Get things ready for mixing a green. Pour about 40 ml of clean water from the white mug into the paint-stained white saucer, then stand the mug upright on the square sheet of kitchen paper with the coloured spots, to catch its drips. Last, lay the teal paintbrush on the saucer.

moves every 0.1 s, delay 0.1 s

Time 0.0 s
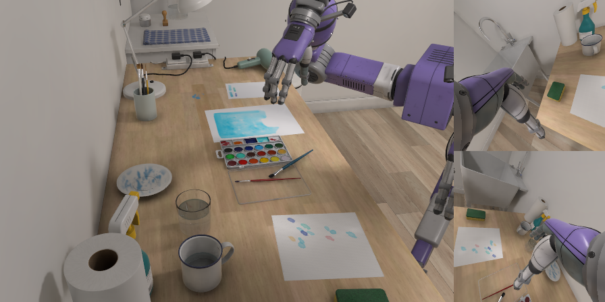C533 R536595456500600500441500419096t515488623i521606624m504606625r487607622e561604521 L594609384500600500559500581096t515512623i521394624m504394625r487393622e670573360

hold
R499501498499501500500
R497503496498504500500
R495505493497507500500
R494508489496510500500
R492510486494512501500
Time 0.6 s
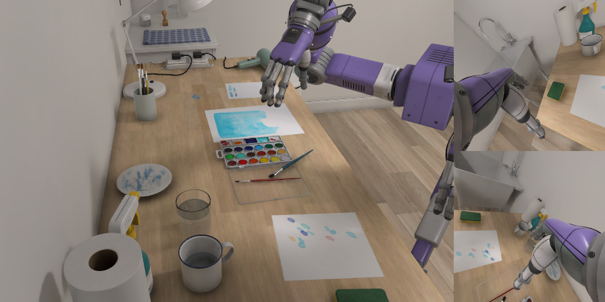C533 R534597454500600496435497424096t515488623i521606624m504606625r487607622e561605521 L594609384500600500559500581096t515512623i521394624m504394625r487393622e670573360

R491511484493514501500
R490513483492516500500
R489513482492517500500
R489513482492516501500
R490513482492516501500
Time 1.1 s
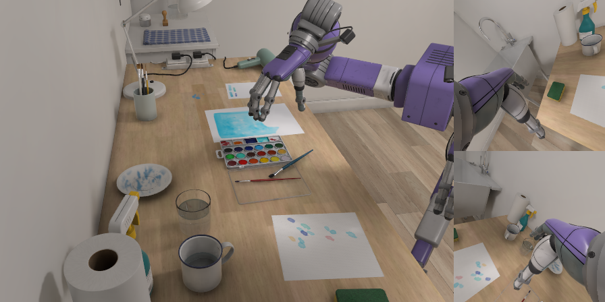C533 R529603444496599484416488447096t515488623i521606624m504606625r487607622e561608521 L594609384500600500559500581096t515512623i521394624m504394625r487393622e670573360

R490513482491517501500
R490512482492516501500
R490513481492516501500
R490514481492516501500
R490514482492516501500
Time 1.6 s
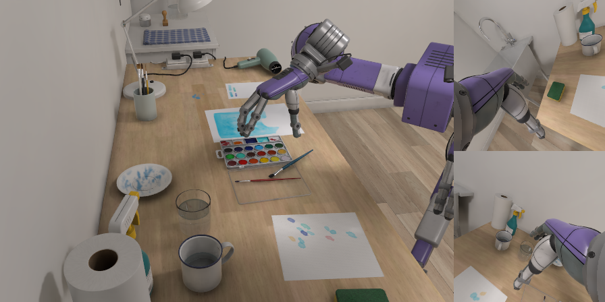C533 R523611433488595471404481478096t515488623i521606624m504606625r487607622e560605520 L594609384500600500559500581096t515512623i521394624m504394625r487393622e670573360

R490513482492516501500
R491512482491516500500
R491513482491516500500
R490513481492517501500
R490513481492517501500
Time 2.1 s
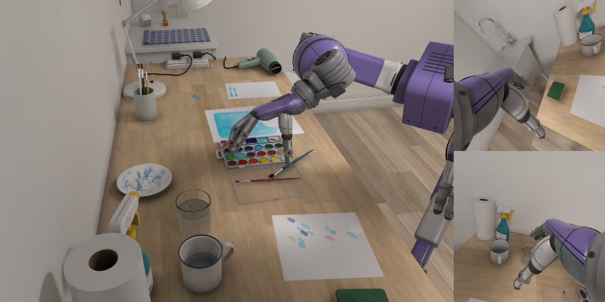C533 R517618423477590463403479511096t515488623i521606624m504606625r487607622e558595514 L594609384500600500559500581096t515512623i521394624m504394625r487393622e670573360

R490513482492516500500
R490512482492516500500
R490512481492517501500
R490513480492517501500
R490513481492516500500
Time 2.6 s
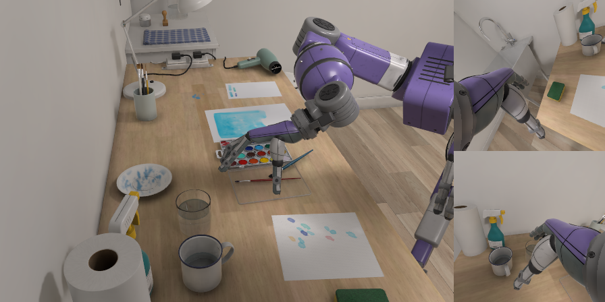C533 R511625412463584459412482544096t515488623i521606624m504606625r487607622e555581497 L594609384500600500559500581096t515512623i521394624m504394625r487393622e670573360

R490513481492516500500
R490515482492516501500
R490517483492516501500
R490521485492516501500
R489524488492516501500e497515469
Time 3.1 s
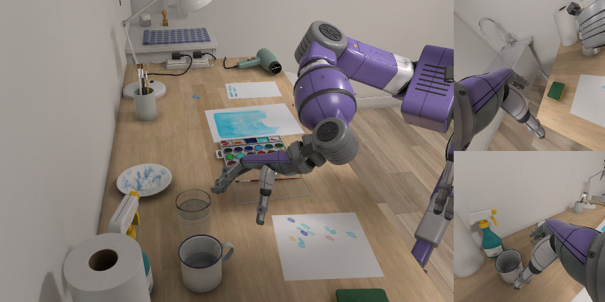C533 R504633402450577460430491571096t515488623i521606624m504606625r487607622e553579476 L594609384500600500559500581096t515512623i521394624m504394625r487393622e670573360

R489525491493515500500e495524476
R489524493494513500500e496524479
R492518495495509501500e498518484
R495512495496506501500e497519491
R497506498498503500500e497515496
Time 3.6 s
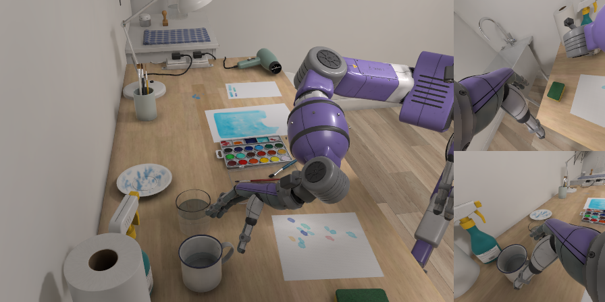C533 R499645398440572465449499586096t515488623i521606624m504606625r487607622e552589463 L594609384500600500559500581096t515512623i521394624m504394625r487393622e670573360

R498503501
hold
hold
R499501499
R496505497e499507497 Le500499500
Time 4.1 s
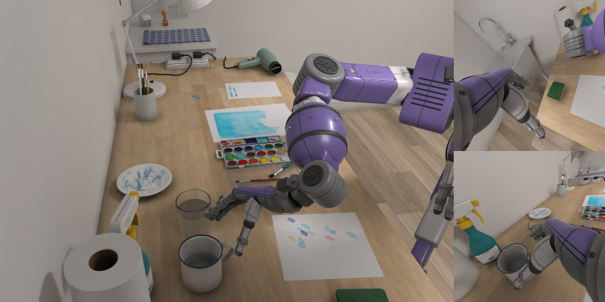C533 R498646398440572465450500587096t515488623i521606624m504606625r487607622e551593462 L594609384500600500559500581096t515512623i521394624m504394625r487393622e670573360

R492511495e499514495
R488517493e500514489
R485521492e501515486
R483522491
R484520491
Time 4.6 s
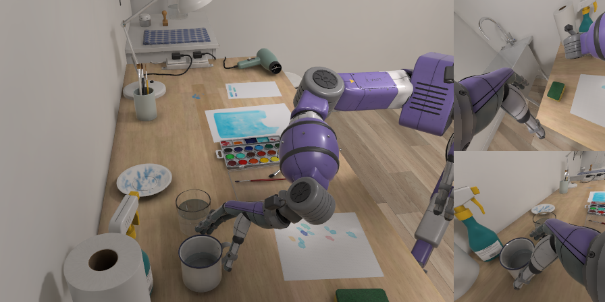C533 R492654394440572465450500587096t515488623i521606624m504606625r487607622e551599458 L594609384500600500559500581096t515512623i521394624m504394625r487393622e670573360

R487517493
R491512495
R496506497
R499502499
hold
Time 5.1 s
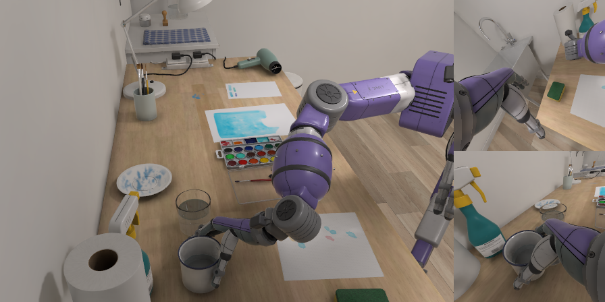C533 R487661391440572465450500587096t515488623i521606624m504606625r487607622e552604452 L594609384500600500559500581096t515512623i521394624m504394625r487393622e670573360

Rt500502501m500497500r500497500
Rt500505501m500495500r500495500
Rt500504501m500495500r500495500
Rt500506501m500495500r500495500
Rt500506500m500495500r500495500
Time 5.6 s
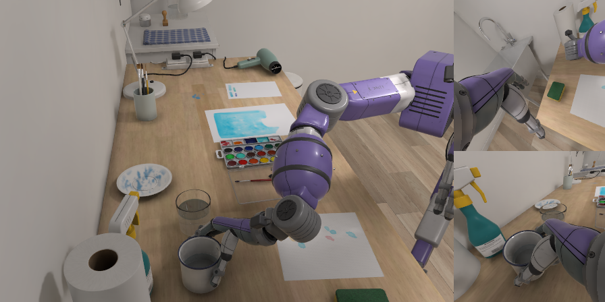C533 R487661391440572465450500587096t515492624i521606624m504601625r488602622e552604452 L594609384500600500559500581096t515512623i521394624m504394625r487393622e670573360

Rt500506500m500495500r500495500
Rt500504500m500495500r500495500
Rt500505500m500495500r500495500
Rt500506500m500495500r500495500
Rt500501500m500495500r500495500
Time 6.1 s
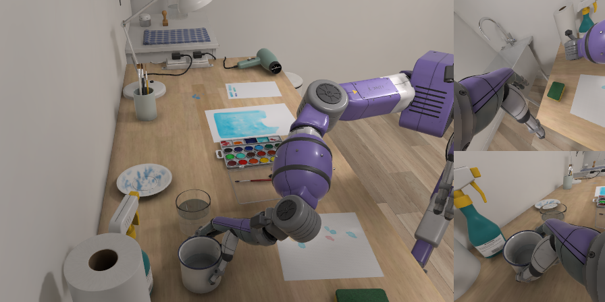C533 R487661391440572465450500587085t515499624i521606624m504594625r488594622e552604452 L594609384500600500559500581096t515512623i521394624m504394625r487393622e670573360

Rt500499500m500495500r500495500
Rt500509501i500495502m500498500r500503500
Rt501525500i500488503m500496500
Rt502538496i499482504m500492499
Rt501539495i500484503m500489499
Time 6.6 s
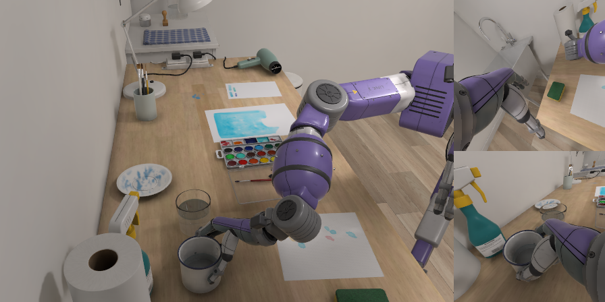C533 R487661391440572465450500587079t516502625i521600626m504592625r488593622e552604452 L594609384500600500559500581096t515512623i521394624m504394625r487393622e670573360

Rt501538495m500485499r500499500
Rr500498500
Rt501537494
hold
R500499500
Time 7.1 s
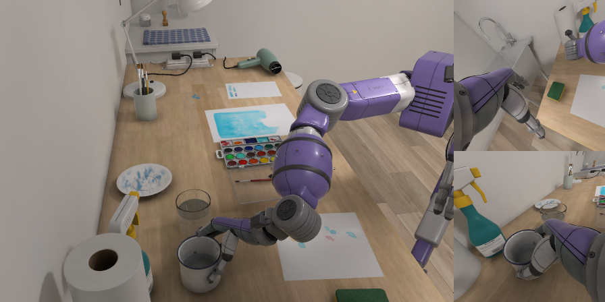C533 R487661391440572465450501586076t516504625i521596627m504593625r488592622e552604452 L594609384500600500559500581096t515512623i521394624m504394625r487393622e670573360

R501494501
R502488502
R503481502
R504476502
R504479502
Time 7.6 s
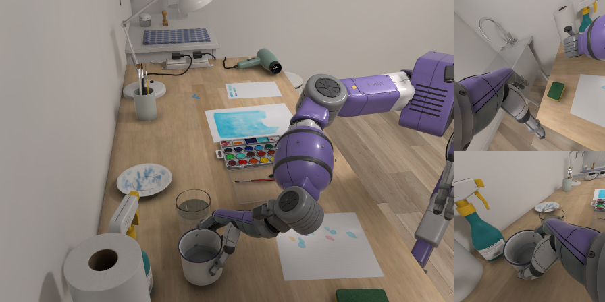C533 R488655392440572465450500587076t514504625i521596627m504593625r488592622e552602454 L594609384500600500559500581096t515512623i521394624m504394625r487393622e670573360

R503485501
R502492501
hold
hold
Rt504537495i500491502m500484499
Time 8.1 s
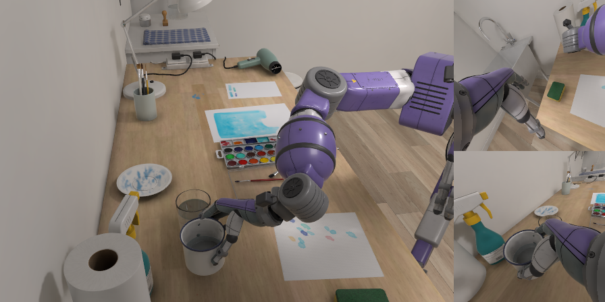C533 R489649392440572465450500587076t514504625i521596627m504593625r488592622e552598456 L594609384500600500559500581096t515512623i521394624m504394625r487393622e670573360

R500498500
R500492500
R500483500
R500472501
R500462502
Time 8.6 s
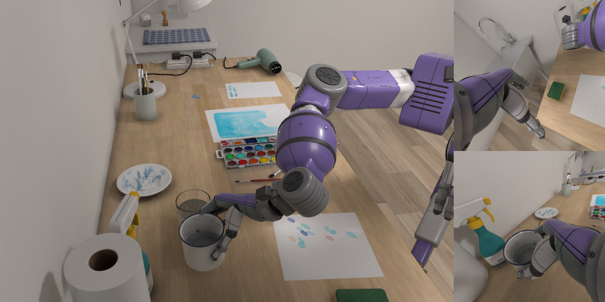C533 R489645392440572465450500587077t514504625i521598626m504593625r488592622e552597456 L594609384500600500559500581096t515512623i521394624m504394625r487393622e670573360

R497456508501500500500
R492456517502499500500
R485467531504497499500
R479483542505496498500
R476493548506495498500
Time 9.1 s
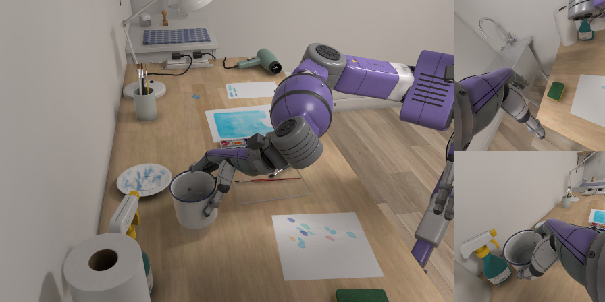C533 R484625403442574467448497585077t515504625i521598626m504593625r488592622e552587465 L594609384500600500559500581096t515512623i521394624m504394625r487393622e670573360

R476496548506495499500
R477499548505495499500
R477501548505495498500
R477505548506495498500
R477508548506496499500i499490502
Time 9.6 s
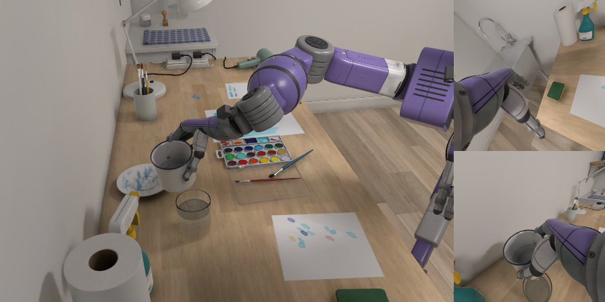C533 R470625432448580470438490578077t515504625i521598626m504593625r488592622e551590490 L594609384500600500559500581096t515512623i521394624m504394625r487393622e670573360

R477511547505496499500
R477513547505496499500
R479516545505496499500
R479520545506495498500
R478521545506495498500
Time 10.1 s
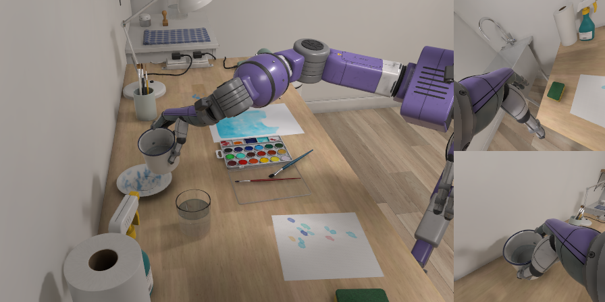C533 R458634457453585474431484571077t515504625i520599626m504593625r488592622e553597504 L594609384500600500559500581096t515512623i521394624m504394625r487393622e670573360

R478522544505496499500
R479522542506496499500
R480523540509496498500e499509501
R485519526512497498500i500491502
R490515511515499498500
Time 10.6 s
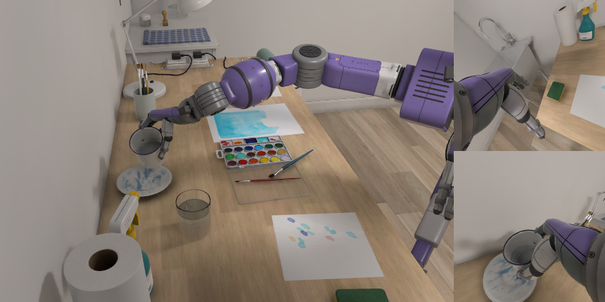C533 R448646478458589482426478563077t515504625i520599626m504593625r488592622e553601507 L594609384500600500559500581096t515512623i521394624m504394625r487393622e670573360

R494509499516500498500
R498506494514500498500
R500503494510500498500t502539494i500481503m501486499r500499500
R500501496507500499500
R500500497
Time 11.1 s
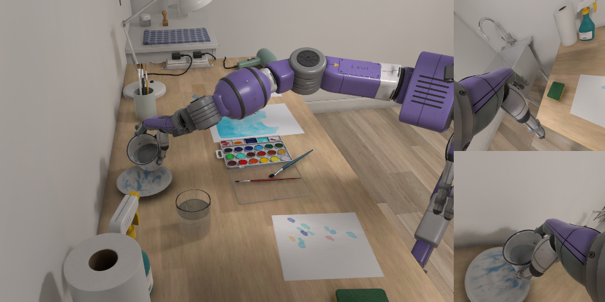C533 R445650479462592503424467556076t515503625i520597627m504592625r488592622e550601496 L594609384500600500559500581096t515512623i521394624m504394625r487393622e670573360

R500500499
hold
hold
hold
hold
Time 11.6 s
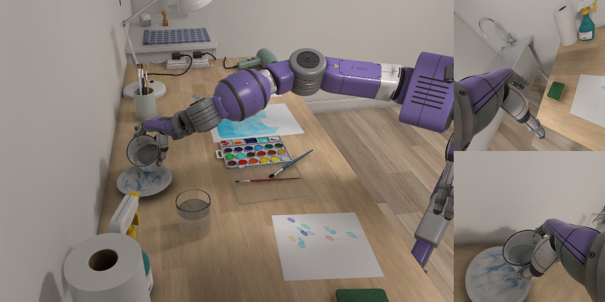C533 R445651478462592505424466555076t515503625i520596627m505592625r488591622e550601495 L594609384500600500559500581096t515512623i521394624m504394625r487393622e670573360

hold
hold
hold
hold
hold
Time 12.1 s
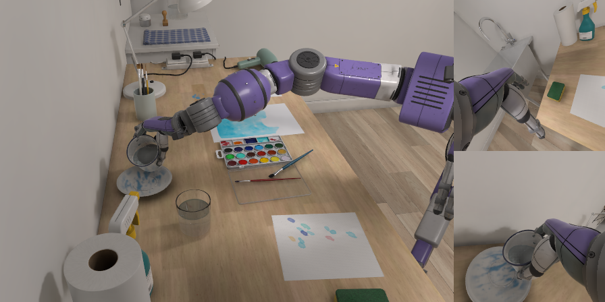C533 R445651478462592505424466555076t515503625i520596627m505592625r488591622e550601495 L594609384500600500559500581096t515512623i521394624m504394625r487393622e670573360

hold
R500499499507500499500
R500499498514501498500
R500500496516501497500
R500500496515500497500
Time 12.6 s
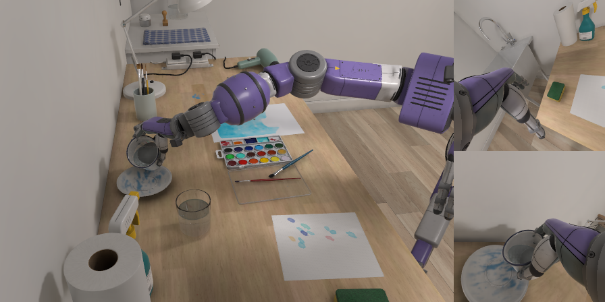C533 R445651478465591520423459550076t515503625i520596627m505592625r488591622e549601488 L594609384500600500559500581096t515512623i521394624m504394625r487393622e670573360

R500500497510500499500
R500499499505500500500
R500499499503500499500
R500499499502500499500
R500499499502500500500
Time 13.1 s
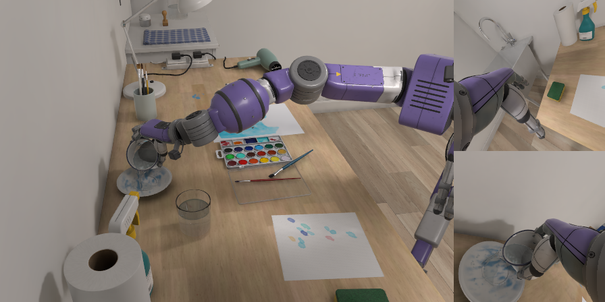C533 R445651478466589530422456545076t515503625i520596627m505592625r488591622e548602483 L594609384500600500559500581096t515512623i521394624m504394625r487393622e670573360

R501500500503500500500
hold
R500500499502500500500
R500499499503500500500
R500499499503500499500
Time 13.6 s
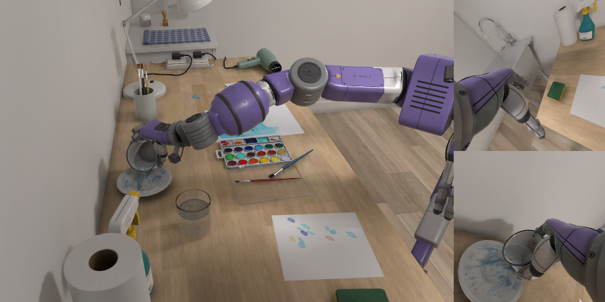C533 R445651477466588534422454543076t515503625i520596627m505592625r488591622e548602481 L594609384500600500559500581096t515512623i521394624m504394625r487393622e670573360

R500499499502500499500
R500500499502500500500
R500500499502500500500
hold
R501498501496500501500
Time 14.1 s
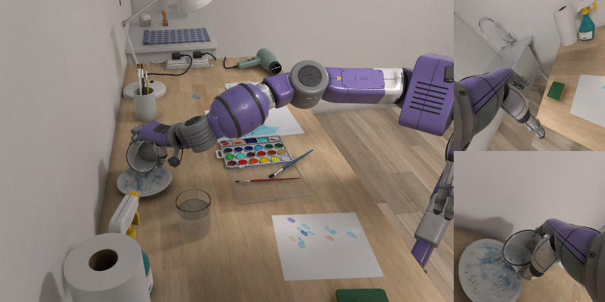C533 R445651477467587537422453541076t515503625i520596627m505592625r488591622e548603479 L594609384500600500559500581096t515512623i521394624m504394625r487393622e670573360

R501497503490500502500
R501497505485500502500
R501497505482500503500
R501497504481500503500
R501498504481500503500
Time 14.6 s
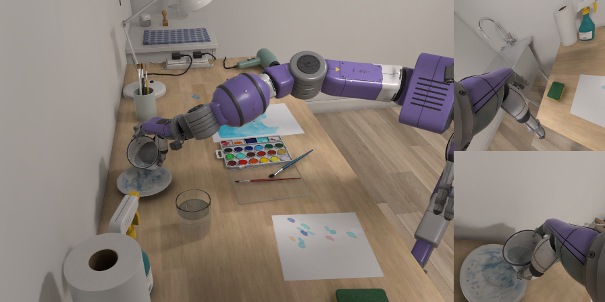C533 R445651478463592516424461552076t515503625i520596627m505592625r488591622e549601489 L594609384500600500559500581096t515512623i521394624m504394625r487393622e670573360

R501498506483500503500
R501497508484500503500
R502498509484500502500
R502499509484500502500
R501499509484500503500
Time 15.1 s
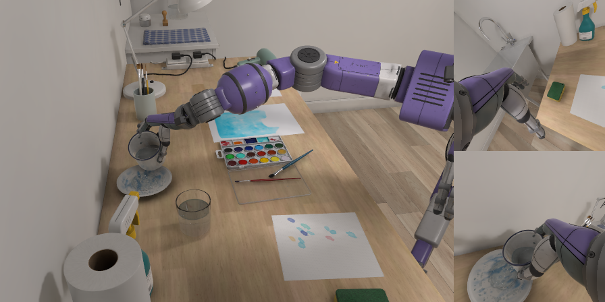C533 R446650481459590486426476562076t514503625i520596627m505592625r488591622e552602503 L594609384500600500559500581096t515512623i521394624m504394625r487393622e670573360

R501499510484500503500
R502499510485500503500
R502500509486500502500
R501500507487499502500
R501500506490499502500
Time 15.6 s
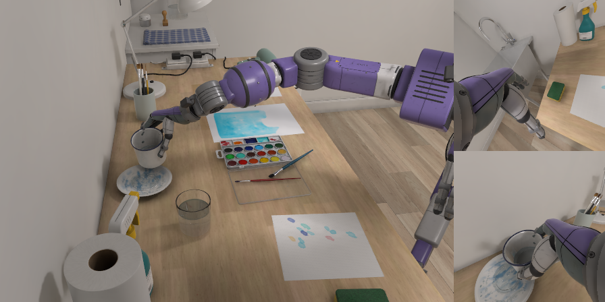C533 R446650485455581461426491567076t514503625i520596627m505592625r488591622e556606513 L594609384500600500559500581096t515512623i521394624m504394625r487393622e670573360

R501500505493500501500
R501500503495500501500
R501499502497500501500
R500499500
hold
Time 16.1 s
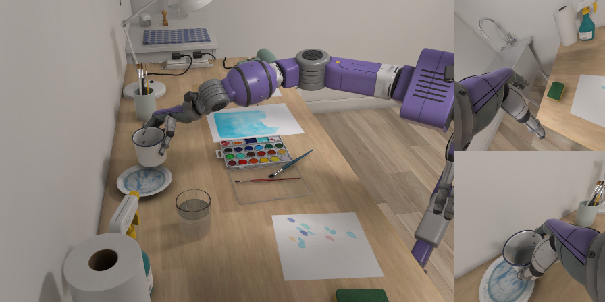C533 R447650486454575453426497567076t514503625i520596627m505592625r488591622e558608517 L594609384500600500559500581096t515512623i521394624m504394625r487393622e670573360

hold
R507499496500498500500
R514499492500495499500
R522500486500490499500t505539494e511509518
R529500481499487499500e516510522
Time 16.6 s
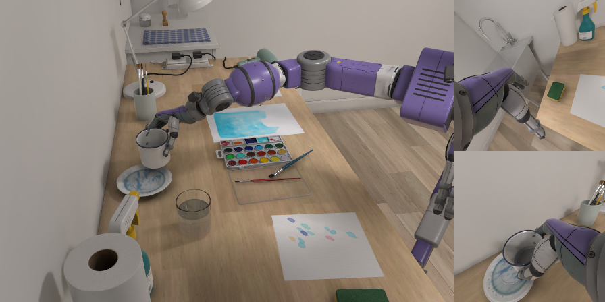C533 R451650484457575450423497563076t514503625i520596627m505592625r488591622e560610520 L594609384500600500559500581096t515512623i521394624m504394625r487393622e670573360

R537499476499484500500e519514524
R541499473499482499500e518515521
R542500472499481499500e519514519
R544500471498480499500e516509516
R543499471498480498500e516508514
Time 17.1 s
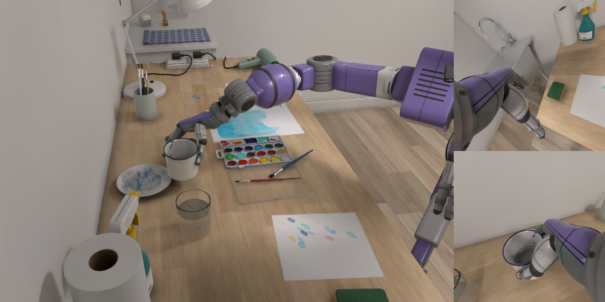C533 R472650469475575439407498536076t515503625i520596627m504592625r488591622e569617531 L594609384500600500559500581096t515512623i521394624m504394625r487393622e670573360

R543500471499480498500e512508510
R543500470499480499500e510506508
R543500471498481499500e508505506
R543499470498481498500e507504505
R543500470499480498500e503502502
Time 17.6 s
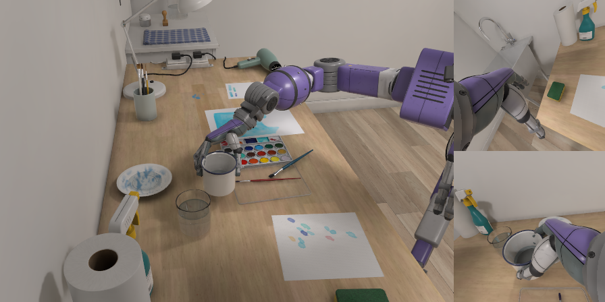C533 R499650451503574432400501497076t515503625i520596627m504592625r488591622e577621537 L594609384500600500559500581096t515512623i521394624m504394625r487393622e670573360

R542500470499481499500e501500501
R542500470498481499500e500500500
R543500470498480498500e497498498
R543500470499480498500
R542500470499481499500
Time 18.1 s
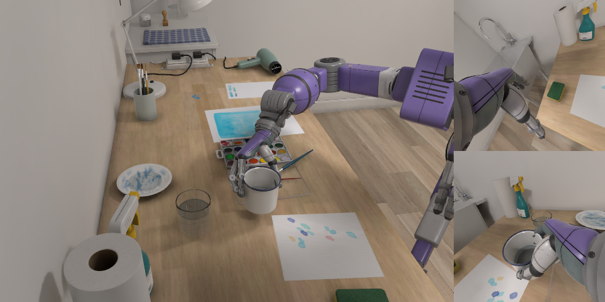C533 R521650437526572436406502465076t515503625i520596627m504592625r488591622e576620537 L594609384500600500559500581096t515512623i521394624m504394625r487393622e670573360

R543499469499481499500t502539494
R544500469499481498500
R541501470498482498500
R539505472498483499500
R533511476499485499500
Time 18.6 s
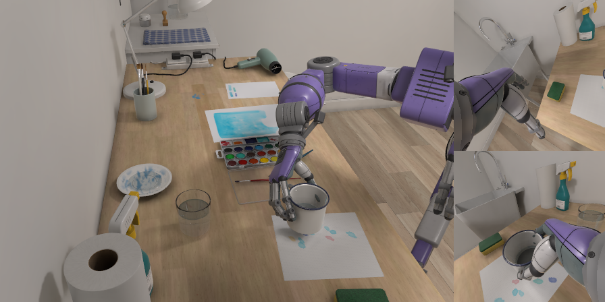C533 R545650420548570447424503435076t514503625i520596627m504592625r488591622e570618532 L594609384500600500559500581096t515512623i521394624m504394625r487393622e670573360

R519518486500491499500
R507522495
R501518500
R499511501t505539494
R499505501
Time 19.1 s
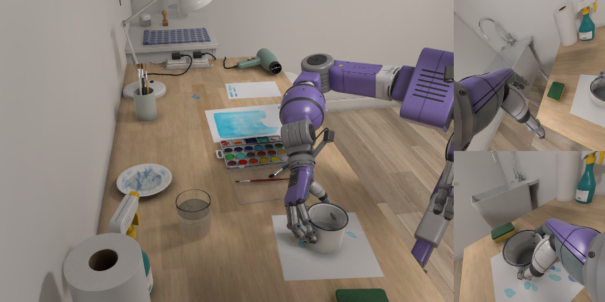C533 R553660416554569453432504427076t514503624i520596627m504592625r488591622e565615527 L594609384500600500559500581096t515512623i521394624m504394625r487393622e670573360

hold
R500500500
hold
hold
hold
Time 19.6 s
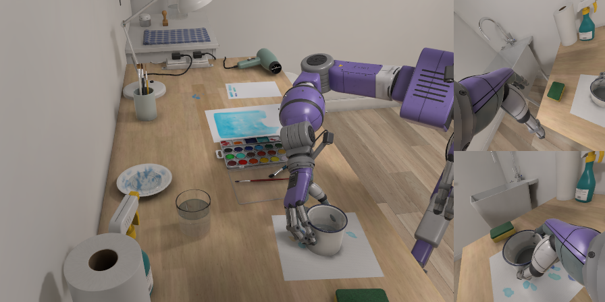C533 R553660416554569453432503427076t515503625i520596627m505592625r488591622e565615527 L594609384500600500559500581096t515512623i521394624m504394625r487393622e670573360

R500500500t502522499i500492501m500492500
Rt500502500i500499500m500499500
Rt500499500i500501500m500501500r500501500
Rt500499500i500503500m500502500r500502500
Rt501499500i500502500m500502500r500503500
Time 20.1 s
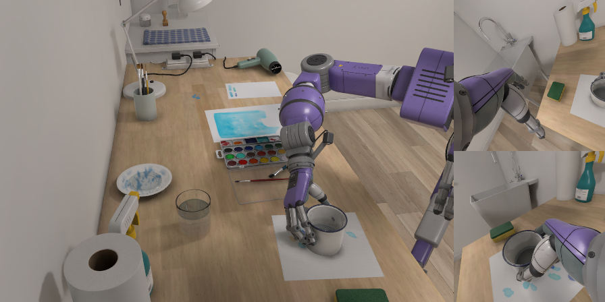C533 R553660416554569453432503427081t514500624i520598627m505593625r488592622e565615527 L594609384500600500559500581096t515512623i521394624m504394625r487393622e670573360

Rt501500500i500501500m500503500r500504500
Rt501492500i500503499m500508500r500509500
Rt501487498i501506498m500512500r500509500
Ri501507498r500507500
Rt500495498i501508497r500506500
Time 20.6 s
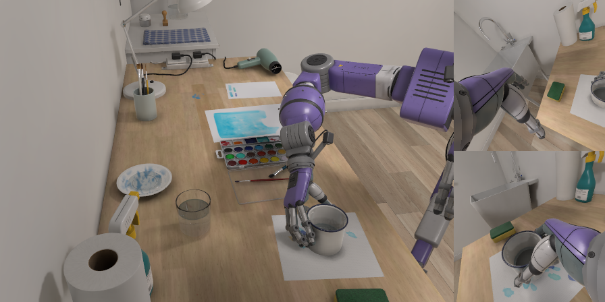C533 R553660416554569453432504427096t515489623i521601626m504604626r488602622e565615527 L594609384500600500559500581096t515512623i521394624m504394625r487393622e670573360

Rt499500500
Ri500502500
Rt500501501
hold
hold
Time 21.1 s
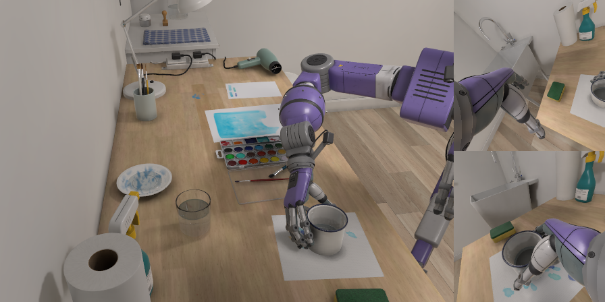C533 R553660416554569453432503427096t515487623i521606624m504607625r487607622e565615527 L594609384500600500559500581096t515512623i521394624m504394625r487393622e670573360

hold
hold
Rt500501500
hold
Rt500502501
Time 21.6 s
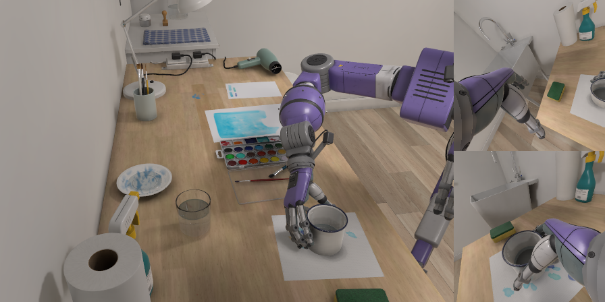C533 R553660416554569453432503427096t515487622i521606624m504607625r487607622e565615527 L594609384500600500559500581096t515512623i521394624m504394625r487393622e670573360

hold
hold
R499497501
R495492505e503500504
R490486509t500499500e505501506
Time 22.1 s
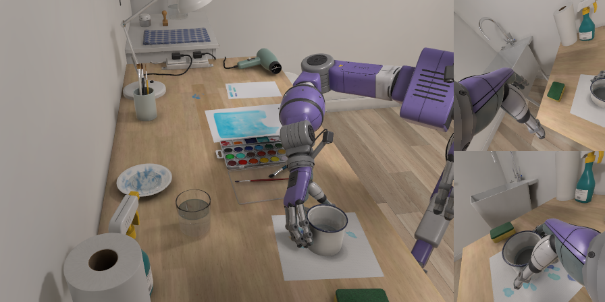C533 R552659416554569453432503427096t515489623i521606624m504607625r487607622e565615527 L594609384500600500559500581096t515512623i521394624m504394625r487393622e670573360

R485479513
R482474516
R482474516
R484477514
R488482510
